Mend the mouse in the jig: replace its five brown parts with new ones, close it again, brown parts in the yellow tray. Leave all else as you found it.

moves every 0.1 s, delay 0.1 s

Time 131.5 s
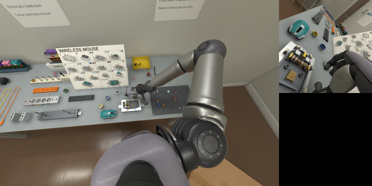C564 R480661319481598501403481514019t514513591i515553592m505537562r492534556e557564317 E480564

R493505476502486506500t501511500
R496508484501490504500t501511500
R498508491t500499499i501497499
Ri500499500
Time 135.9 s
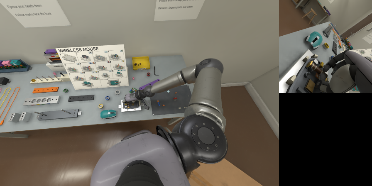C564 R477667311474597500404474496002t515529592i515549592m505538553r492535547e566581314 E480564

Rm500500501
Rt500499499m500499504r500499504
Rm500498506
R499500499m500499506r500499505
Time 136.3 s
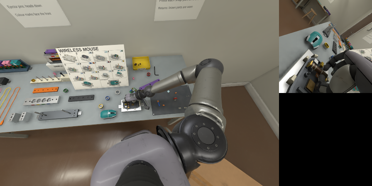C564 R478667311474597499404474496005t515527591i515552592m505537555r492535549e566581314 E480564

R499502499m500500505r500499504
R499503499m500501504r500500504
R499504499
hold
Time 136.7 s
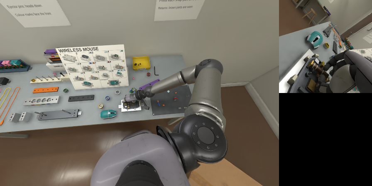C564 R478668311474597499404474496005t515526591i515552592m505537561r492534555e566581313 E480564

hold
Rt500501500
hold
Ri499500500
Rt500501500i500498500
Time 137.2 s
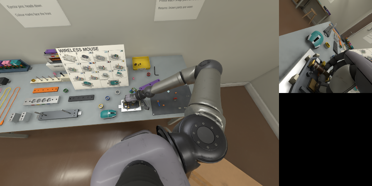C564 R478668311474597499404474496005t515527591i515552592m505537562r492534555e566582313 E480564

Rt500504500i500495500
hold
Rt500504500i500500499
Rt500501498i501498498
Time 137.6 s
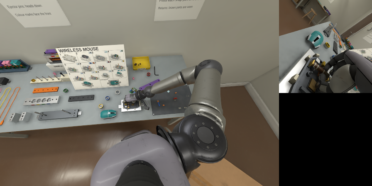C564 R478668311474597499404474496001t515529591i515549592m505537562r492534555e566582313 E480564

Rt500505496i501493496m500500498r500500498
Rt501509494i502489494m500500497
R499498501r500500497
R500495502t501509496i502490495m500500497
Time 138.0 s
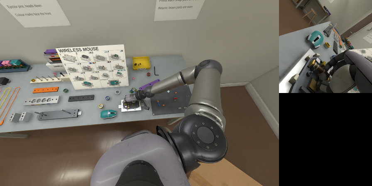C564 R478668311474597499404474496000t515530589i515548591m505537561r492534554e566582313 E480564

R499493505r500500498
R498491508m500500497r500500498
R499489510500501500500t501510495r500500498
R502485511500503500500t501509495m500500497r500500498
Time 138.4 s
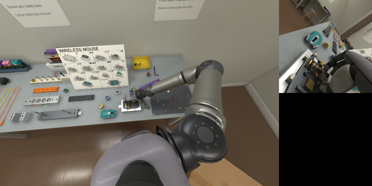C564 R477666312474597500404474496000t515530590i516547591m505537557r492534552e567582313 E480564

R507486522500508500500t500506497i501494497r500500498
R512490539500514500500t500503498i500496498m500500498r500500498
R517495553500519500500t500503499m500500498r500501498
R520498561500522500500r500501498
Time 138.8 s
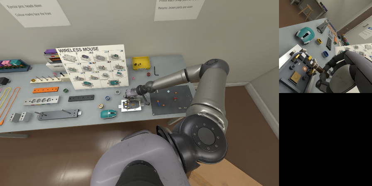C564 R480662320474597502404474504000t515530590i515548591m506537555r492534549e570580311 E480564

R521498564500523500500m500501498
R521498565500524501500t501505498m500501499r500501499
R521498565500524501500t501506498i501495498
R521498565501524500500t501507497i501494497
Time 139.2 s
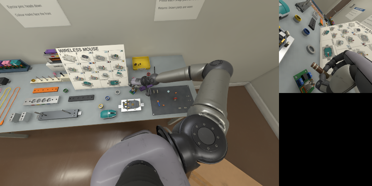C564 R486662342475597508408474530001t515529590i515548591m506538553r492535547e572579310 E480564

R521498565501524500500
R520497565501524500500t501508496i502492496
R521498565501524500500t501509496i502491495
R521497565501523500500t501510495i502490494
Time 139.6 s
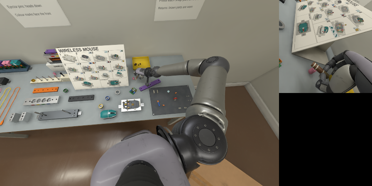C564 R493661362477596514419473552000t515530590i515548592m506538552r492536547e567577313 E480564

R521498565501523500500t501511495
R520498564500524500500
R518502560500522500500t501511494i501489493
R516507554501520500500
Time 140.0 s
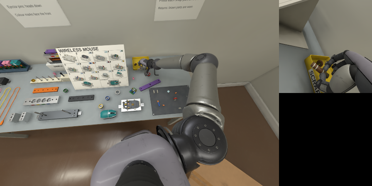C564 R501661389482596521439473575000t515530590i517547592m506538552r492536547e558578317 E480564

R511516540501515500500
R507525523
R503529509501504499500
R503528501
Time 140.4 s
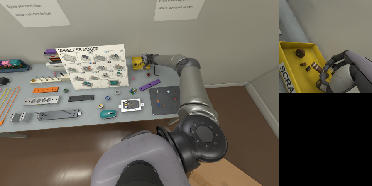C564 R506665405486596524455472585000t515530590i516547592m506538552r492536547e548588319 E480564

R501519499t501509496i501491495
R501510498500501500500t500505498i500494497
Ri500495498
Rt501505498
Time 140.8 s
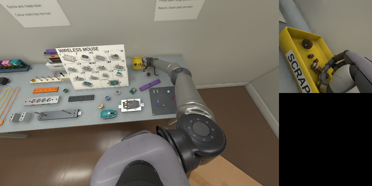C564 R506673405487596525456472585000t515530590i516547592m506538552r492536547e545598316 E480564

Ri501495497
hold
hold
Rt500503498i500496498
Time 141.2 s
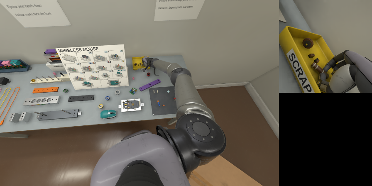C564 R506673405487596524456472586000t515530591i515548592m506538552r492536547e545598316 E480564

Rt500501500i500499500
Rt500499500i500501500
Rt500498500i500503500
Rt500496500i500504500
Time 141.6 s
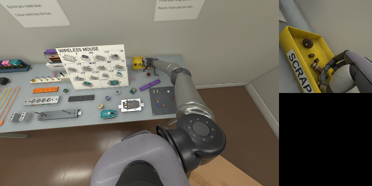C564 R506673405487596524456472586001t515529591i515548592m506538552r492536547e545598316 E480564

Rt500496500i499504500
Rt500497500i499504500m500499503r500499502
Rm500499506r500498505
Rm500498506r500498506
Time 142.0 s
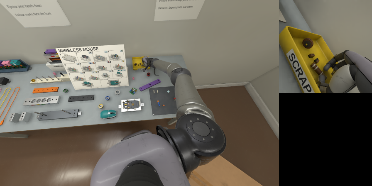C564 R506673405487596524456472586007t515525591i515553592m506538553r492536547e545598316 E480564

Rm500499506r500499505
R499496499m500500504r500500504
R499489499m500501503
R498480499
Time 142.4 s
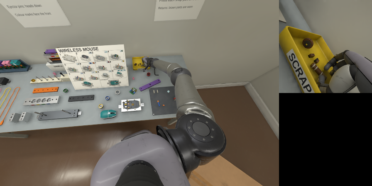C564 R506673405487596524456472586008t515525591i514554592m506536560r492534554e545598316 E480564

R497471496m500500501
R495469489
R494475475498502499500e497441510
R493484463497504498500
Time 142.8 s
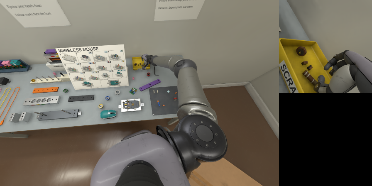C564 R505665404487596525456472585008t515525591i514554592m506537562r492534555e546585319 E480564

R492492450495506497500
R491496441495508497500
R489498434494508497500
R487499431494508497500
